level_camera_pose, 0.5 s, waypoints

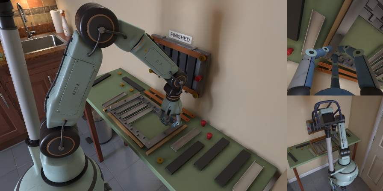R 117 610 607, 0 100 1, -62 0 78, 19, tips 0 -17 147, 15 8 146, -15 9 146. Base. Camera 677, -1 59 80, 100 2 0
R529652402500600501438500578019t500500500i500500500m500500500 B500500500

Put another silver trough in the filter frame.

R542653392500600500438500578019m499500500
